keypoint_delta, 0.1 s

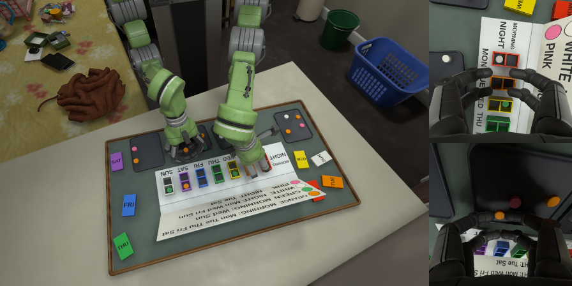R -80 653 321, 14 96 -24, 87 0 50, 14, tips 18 -16 130, 18 14 130, -18 7 131, -18 -7 131. L 122 614 289, 31 94 11, 34 0 -94, 25, tips 18 21 131, 18 -20 131, -18 -21 131, -18 20 130. Base. Camera 666, 0 87 49, 100 0 0

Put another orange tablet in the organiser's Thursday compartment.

R501497500511500507488500493t500505499i500494498m500495496r500505496 L548498534497500512494500501t500500501i500500500m500500500r500500500 B500500500
